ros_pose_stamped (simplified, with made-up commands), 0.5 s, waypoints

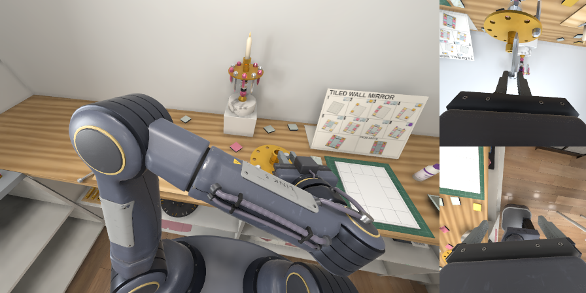R 117 -485 1192, 0 0 -100, -98 -21 0, 110. L 324 -129 1172, 92 7 -39, -8 100 0, 19. Base. Head 8 49. Camera 47 9 1504, 65 9 -75, 14 -99 0
right_pose: {position: {x: 0.1166, y: -0.4848, z: 1.1919}, orientation: {x: 0.778, y: -0.628, z: -0.001, w: 0.001}}
right_gripper: {position: 0.1100}
left_pose: {position: {x: 0.3236, y: -0.1286, z: 1.1719}, orientation: {x: -0.033, y: 0.833, z: 0.021, w: 0.552}}
left_gripper: {position: 0.0194}
base: {forward: 0.0000, left: 0.0000, turn_left: 0.000}
head: {pan: 0.141, tilt: 0.855}

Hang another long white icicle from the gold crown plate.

right_pose: {position: {x: 0.1172, y: -0.4841, z: 1.1922}, orientation: {x: 0.778, y: -0.629, z: -0.002, w: 0.001}}
left_pose: {position: {x: 0.3248, y: -0.1485, z: 1.1626}, orientation: {x: 0.001, y: 0.816, z: -0.003, w: 0.578}}
left_gripper: {position: 0.0154}
base: {forward: 0.0000, left: 0.0001, turn_left: 0.001}
